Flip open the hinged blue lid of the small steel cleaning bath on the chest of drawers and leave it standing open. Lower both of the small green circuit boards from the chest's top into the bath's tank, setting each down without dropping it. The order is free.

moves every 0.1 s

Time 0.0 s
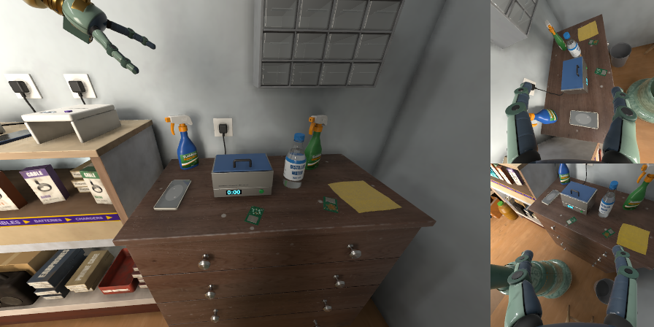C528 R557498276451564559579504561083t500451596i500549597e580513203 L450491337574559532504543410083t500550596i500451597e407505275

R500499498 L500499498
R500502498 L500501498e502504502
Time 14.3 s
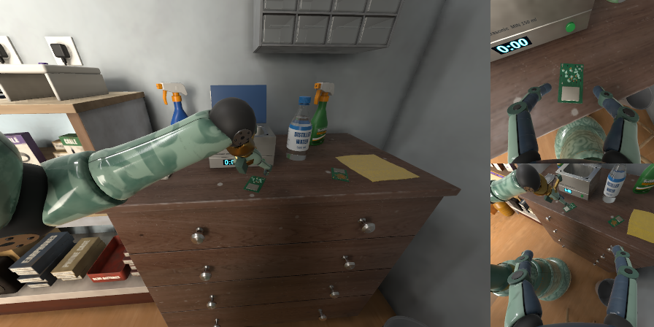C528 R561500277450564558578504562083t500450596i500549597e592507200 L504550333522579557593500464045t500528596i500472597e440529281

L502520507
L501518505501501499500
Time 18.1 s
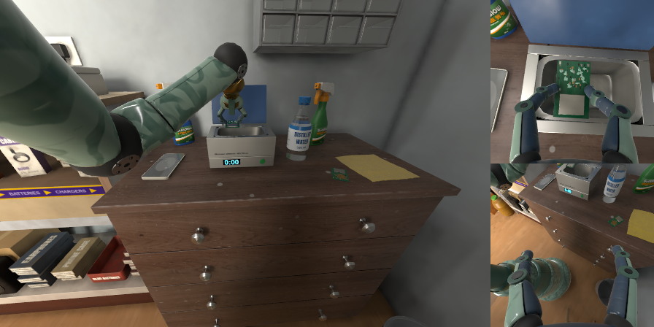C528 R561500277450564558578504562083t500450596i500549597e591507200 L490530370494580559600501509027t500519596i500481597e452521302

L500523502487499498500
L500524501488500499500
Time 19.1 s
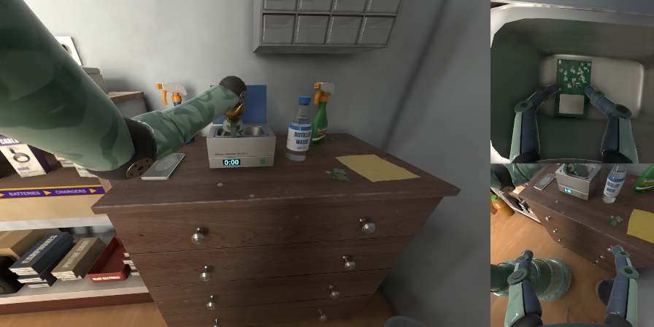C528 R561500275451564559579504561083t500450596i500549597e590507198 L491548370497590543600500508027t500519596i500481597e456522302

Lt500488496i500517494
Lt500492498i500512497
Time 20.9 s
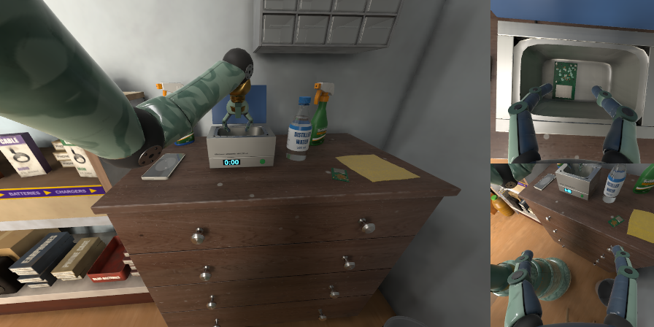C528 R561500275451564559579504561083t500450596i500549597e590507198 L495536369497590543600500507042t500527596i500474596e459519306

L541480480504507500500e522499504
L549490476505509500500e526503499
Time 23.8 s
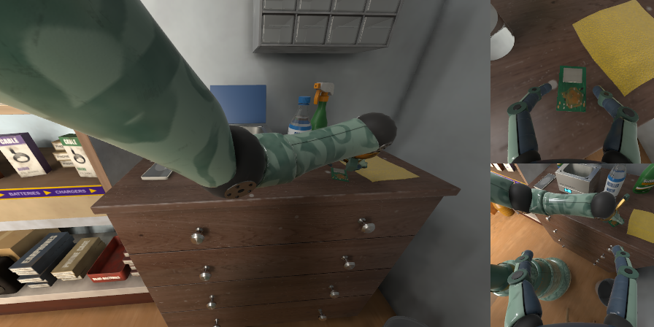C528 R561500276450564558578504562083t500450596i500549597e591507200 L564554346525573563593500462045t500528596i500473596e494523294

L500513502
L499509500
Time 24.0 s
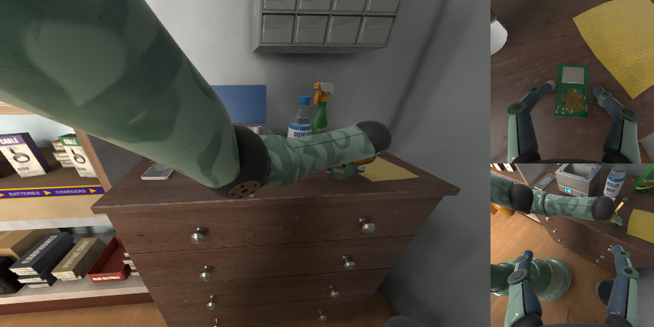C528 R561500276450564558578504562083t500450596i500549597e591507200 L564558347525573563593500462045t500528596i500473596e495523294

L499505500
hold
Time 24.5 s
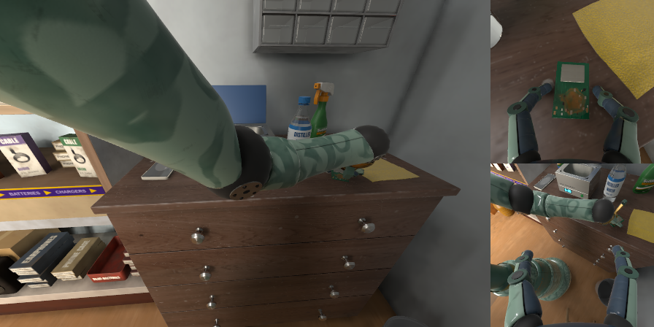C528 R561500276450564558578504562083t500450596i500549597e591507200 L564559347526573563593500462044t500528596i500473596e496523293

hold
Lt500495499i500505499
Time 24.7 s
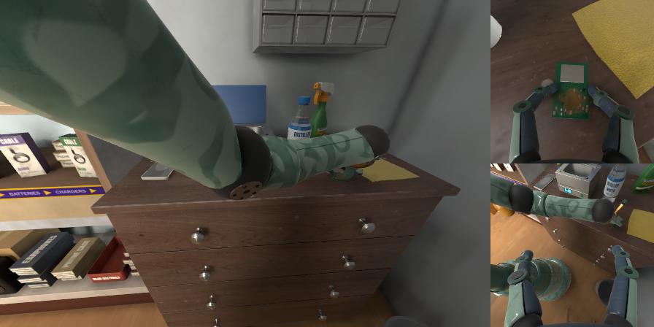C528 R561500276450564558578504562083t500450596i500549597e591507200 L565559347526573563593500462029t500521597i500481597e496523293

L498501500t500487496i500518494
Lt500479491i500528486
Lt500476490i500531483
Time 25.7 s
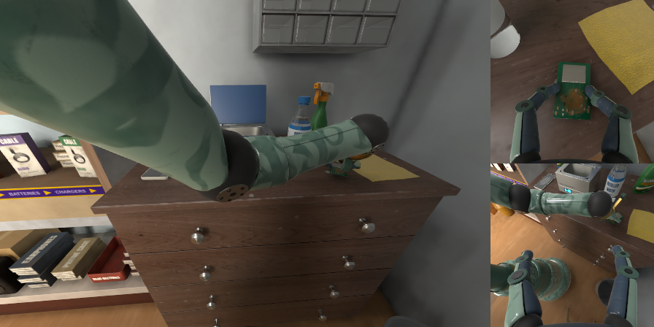C528 R561500276450564558578504562083t500450596i500549597e591507200 L560553346525573563593500463027t500519596i500481597e490525295

L464468496500495500500e472505506
L459468498500494500500e470504506
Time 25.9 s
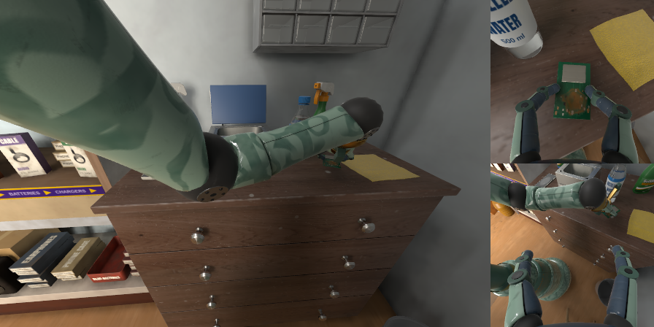C528 R561500276450564558578504562083t500450596i500549597e591507200 L553546345523573564594500466027t500519596i500481597e484526296

L456470501501494500500t500488497i500518494e470502507
L455472505501493500500t500489497i500516495e471499507
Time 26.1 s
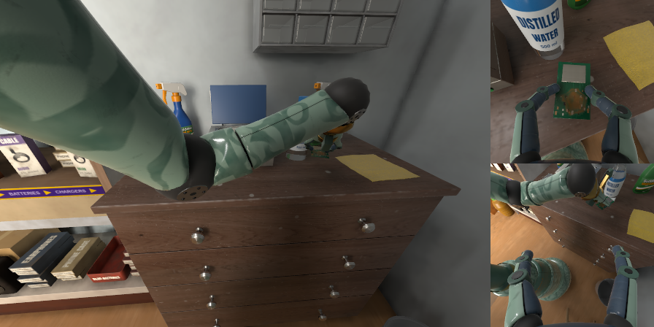C528 R561500276450564558578504562083t500450596i500549597e591507200 L546541345521573565595500469027t500519596i500481597e477527297

L455474509500492500500e474496507
L455477514500490500500e476495508
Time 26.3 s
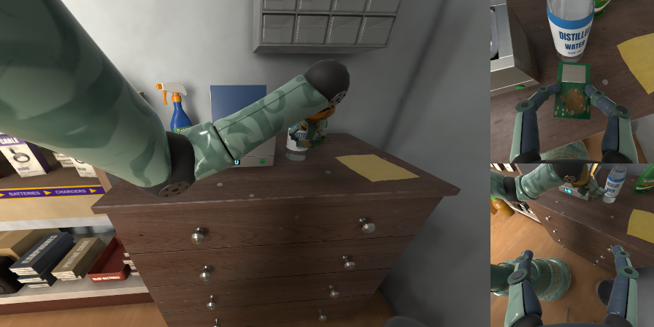C528 R561500276450564558578504562083t500450596i500549597e591507200 L533534347516573567597500476027t500519596i500481597e471526299

L455480520500489500500e478493509
L457485525500489500500e480492509
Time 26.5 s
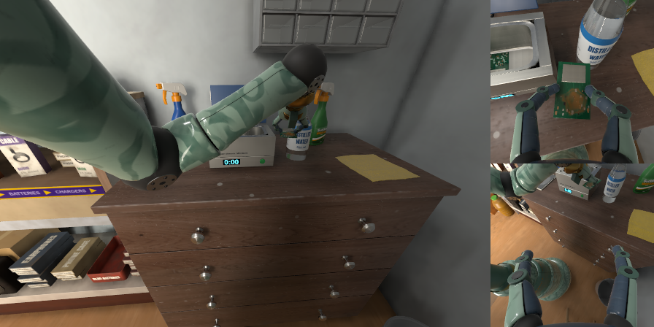C528 R561500276450564558578504562083t500450596i500549597e591507200 L523529351510573568599500484027t500519596i500481597e466525300

L459489529500488500500e483491508
L461493531499488500500e487490508
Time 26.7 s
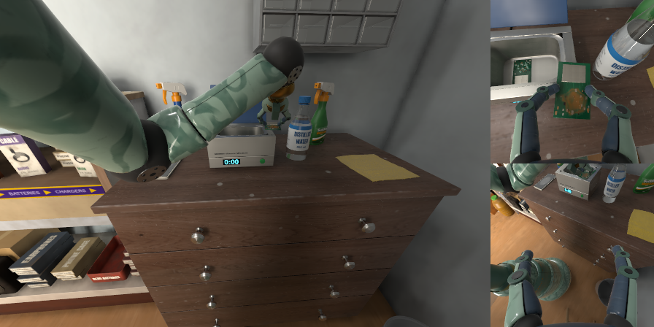C528 R561500276450564558578504562083t500450596i500549597e591507200 L514527358505573568600500493027t500519596i500481597e462523302

L465496531499489500500e490490508
L472498527500491500500
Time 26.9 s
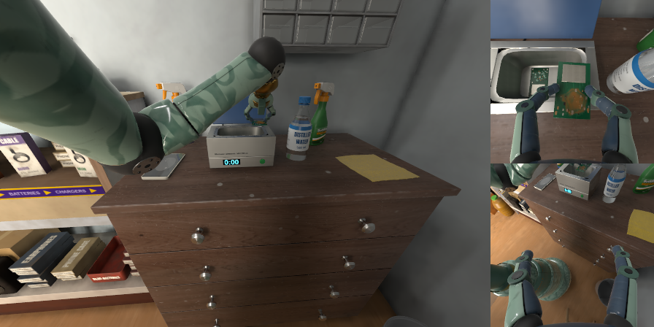C528 R561500277450564558578504562083t500450596i500549597e591507200 L507526365499574568600500502027t500519596i500481597e459521304

L479499520501493500500
L488499510
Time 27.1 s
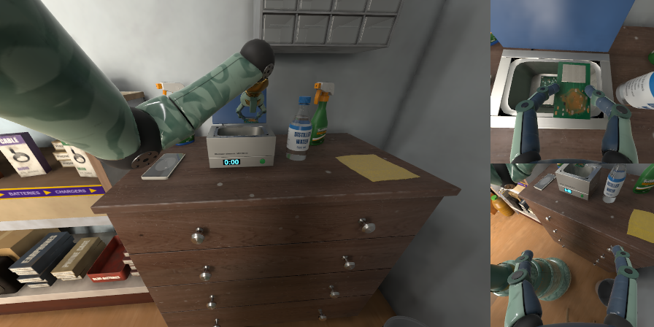C528 R561500275451564559579504561083t500450596i500549597e590507198 L503527369496573568600500506027t500519596i500481597e458520305

L495499503500499500500
hold
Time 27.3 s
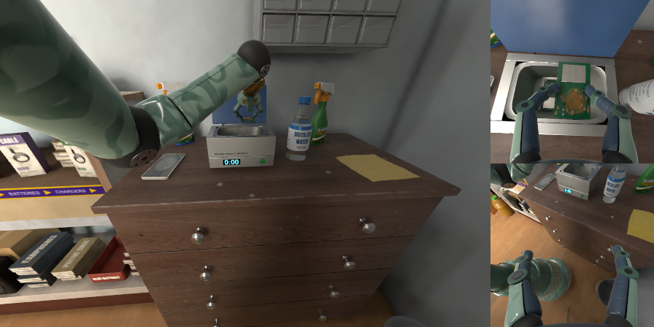C528 R561500275451564559579504561083t500450596i500549597e590507198 L502526370496573568600500506027t500519596i500481597e457520305

hold
hold
hold
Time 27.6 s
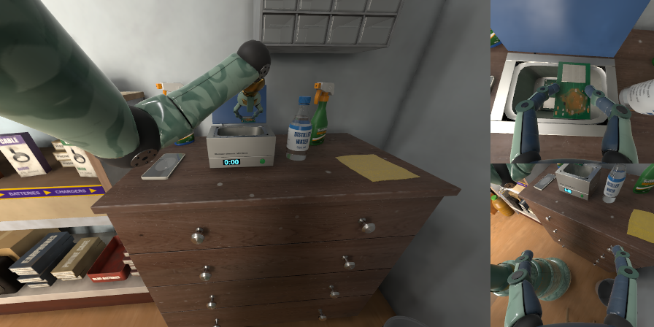C528 R561500276450564558578504562083t500450596i500549597e591507200 L501526371494573568600500508027t500519596i500481597e458519305

L501499498
hold
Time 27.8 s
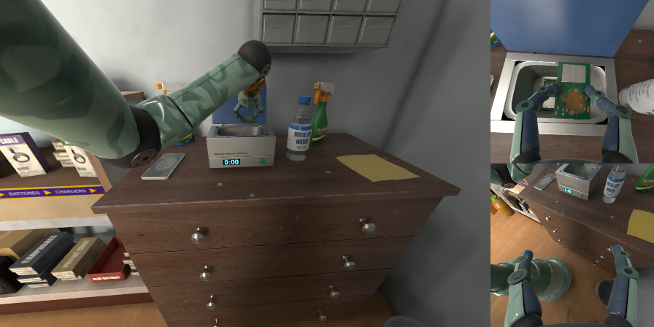C528 R561500276450564558578504562083t500450596i500549597e591507200 L501526370495573568600500508027t500519596i500481597e458519305

hold
hold
L500506499496500500500
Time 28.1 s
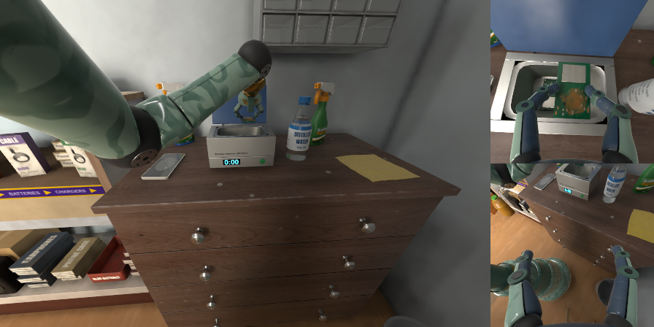C528 R561500276450564558578504562083t500450596i500549597e591507200 L501526370494573568600500508027t500519596i500481597e458519305

L500514500492499499500
L500520501487499499500
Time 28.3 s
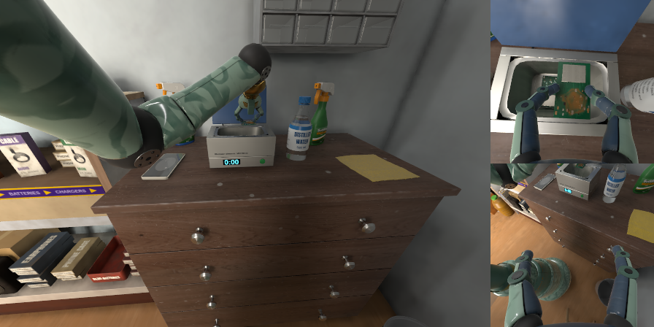C528 R561500276450564558578504562083t500450596i500549597e591507200 L501530371495577563600500509027t500519596i500481597e459520305

L500524501484499499500
L500525500485500498500
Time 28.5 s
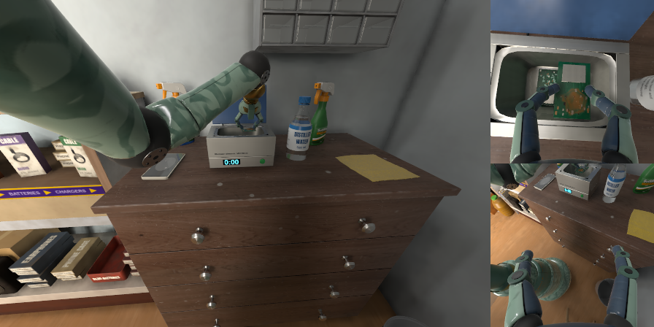C528 R561500277450564558578504562083t500450596i500549597e591507200 L501535371495585553600500509027t500519596i500481597e461520305

L499524500488500498500
L499520500493500499500
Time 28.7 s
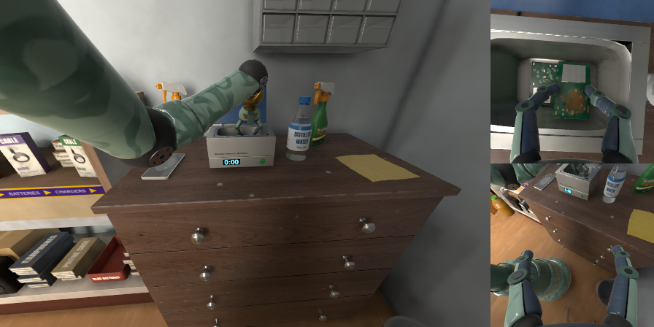C528 R561500275451564559579504561083t500450596i500549597e590507198 L502541371497589545600500508027t500519596i500481597e463520305

L499516500497500500500
L500512499
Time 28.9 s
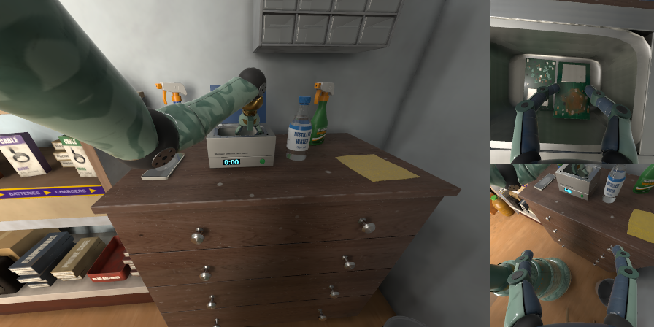C528 R561500275451564559579504561083t500450596i500549597e590507198 L502545371497590543600500508027t500519596i500481597e464520305

L500509499
L499506499
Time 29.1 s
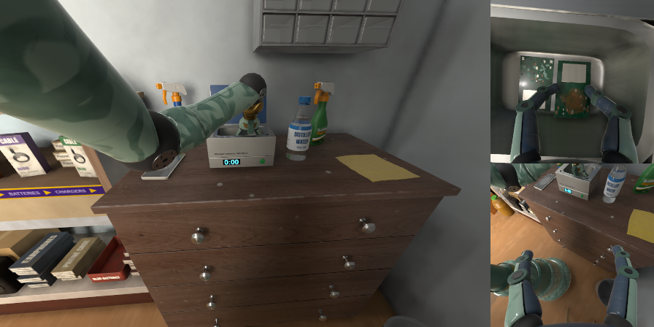C528 R561500275451564559579504561083t500450596i500549597e590507198 L502547371497590542600500508027t500519596i500481597e464521305

L499503498
L500501498t500487496i500519493
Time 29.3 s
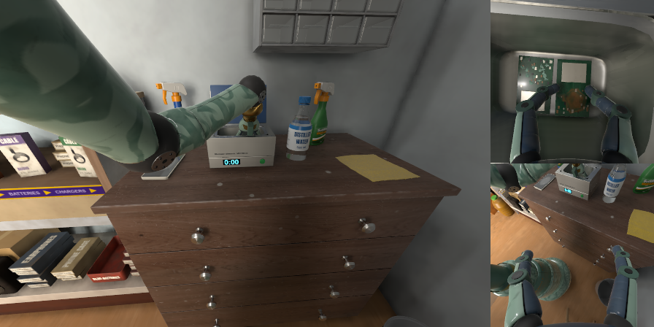C528 R561500275451564559579504561083t500450596i500549597e590507198 L502548371497590543600500508027t500519596i500481597e464521304

Lt500486495i500521492
Lt500490497i500515495
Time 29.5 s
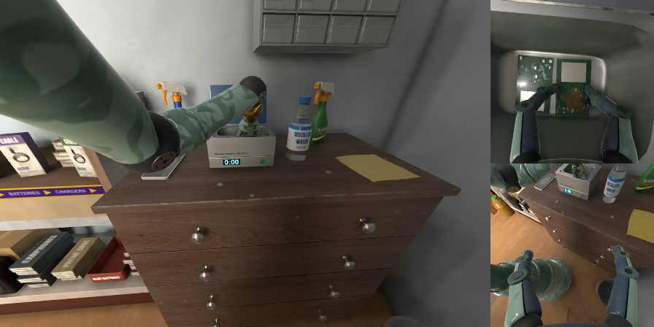C528 R561500275451564559579504561083t500450596i500549597e590507198 L502548371497590543600500508027t500519596i500481597e464521304

Lt500498499i500504498
Lt500504500i500496500
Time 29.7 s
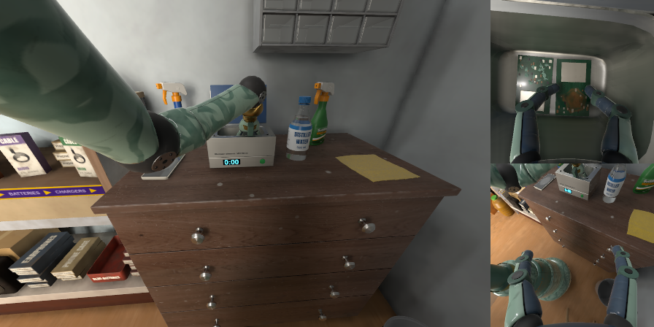C528 R561500275451564559579504561083t500450596i500549597e590507198 L502548371497590543600500508027t500519596i500481597e464521304

Lt500505500i500495500
L499499499t500505500i500494500
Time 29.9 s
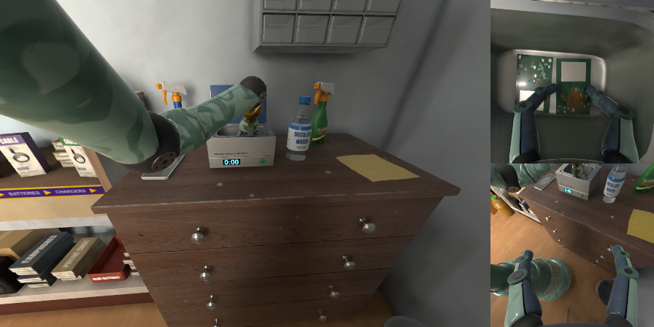C528 R561500275451564559579504561083t500450596i500549597e590507198 L502548371497590542600500508032t500522596i500479597e464521304

Li500496500
hold
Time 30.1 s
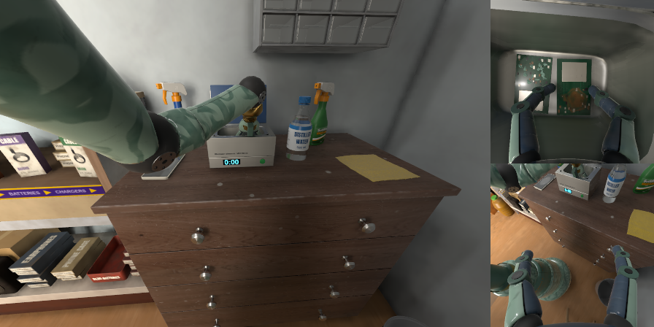C528 R561500275451564559579504561083t500450596i500549597e590507198 L502548371497590542600500508035t500523596i500477596e464521304

Lt500502500
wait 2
L499492499t500504500i500497500e499496504
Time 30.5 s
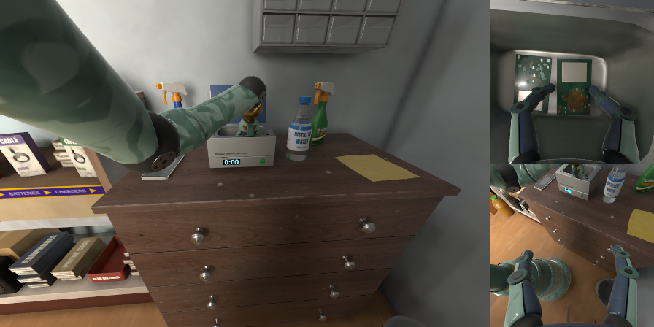C528 R561500275451564559579504561083t500450596i500549597e590507198 L502548371497590542600500508037t500524596i500476596e464521304

L498483498t500504500i500498500e498494506
L497473497t500502500e498492507
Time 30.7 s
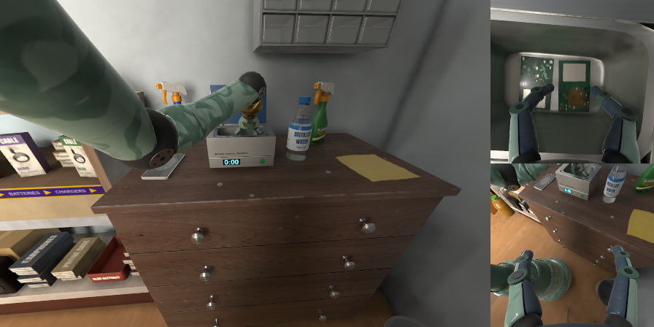C528 R561500275451564559579504561083t500450596i500549597e590507198 L502545371497590542600500508041t500527596i500475596e463520305

L496464497t500505500i500494500
L496458493503500500500t500511500i500487500
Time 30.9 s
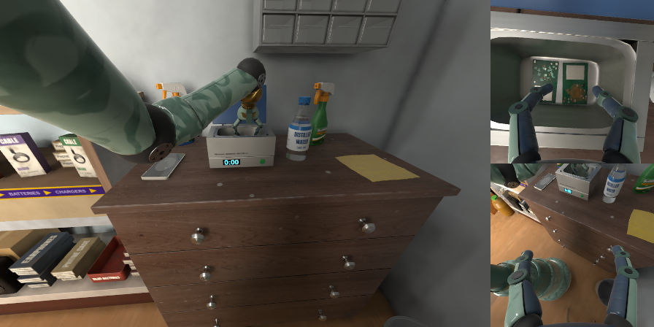C528 R561500275451564559579504561083t500450596i500549597e590507198 L501537370497590543600500508043t500528596i500474596e462518307

L496456487506500501500
L495459478510500501500
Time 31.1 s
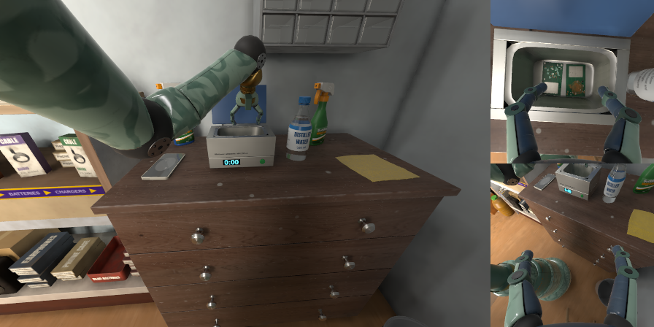C528 R561500275451564559579504561083t500450596i500549597e590507198 L500528368496588547600500507060t500536596i500465597e461517308

L496464470513500501500
L497471463514500501500
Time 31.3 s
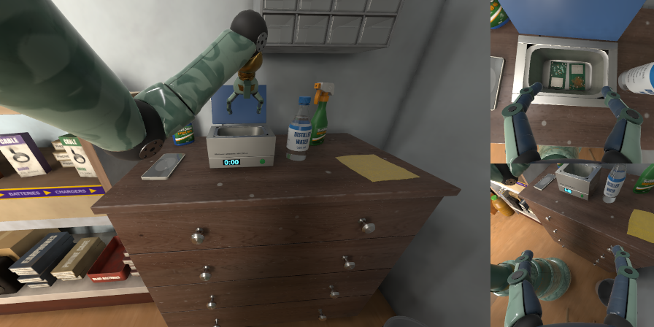C528 R560500275451564559579504561083t500450596i500549597e590507198 L500520362496583555600500507065t500538596i500462597e458518307

L497477461514500501500e486505493
L498484465512500501500e486501496
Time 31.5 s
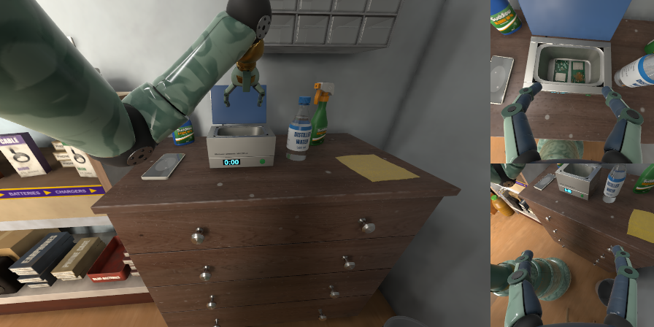C528 R561500276450564558578504562083t500450596i500549597e591507200 L498514354494577564600500509065t500538596i500462596e455519304

L499490472509500501500e481489503
L500495484505500501500e485487506
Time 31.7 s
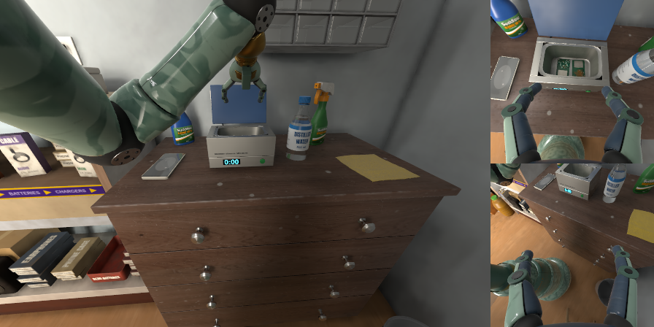C528 R561500277450564558578504562083t500450596i500549597e591507200 L498512348494572569600500509065t500538596i500462596e451517305

hold
L500500499
